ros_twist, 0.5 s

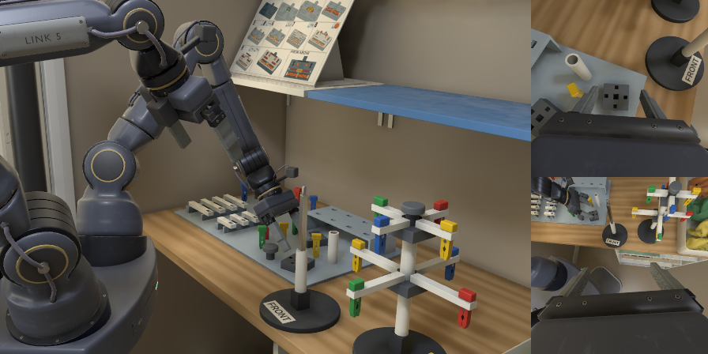R 308 -134 405, 38 41 -83, 73 -68 0, 110. L 469 285 78, 49 -38 -78, -60 -80 0, 76. Base. Camera 405 -973 597, -1 96 -28, 100 1 2

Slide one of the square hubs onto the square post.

right_twist: {linear: {x: 0.000, y: 0.000, z: 0.000}, angular: {x: 0.00, y: 0.00, z: 0.00}}
right_gripper: {position: 0.110}
left_twist: {linear: {x: 0.005, y: 0.006, z: -0.009}, angular: {x: 0.01, y: 0.01, z: 0.00}}
left_gripper: {position: 0.076}
cmd_vel: {linear: {x: 0.000, y: 0.000}, angular: {z: 0.000}}
